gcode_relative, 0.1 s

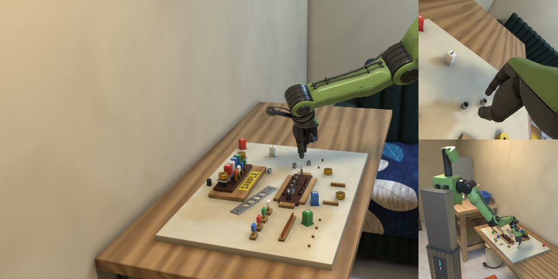R 324 -527 893, -5 -2 -100, -60 -80 4, 14, tips 15 26 125, 15 67 126, 6 44 74, -10 40 66. Base. Camera 986 852 1491, -25 -91 -34, -96 28 -5

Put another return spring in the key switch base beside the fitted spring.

G91 G1 X-3.5 Y-1.8 Z0.6 A-0.2 B-0.1 C3.8 S14.0
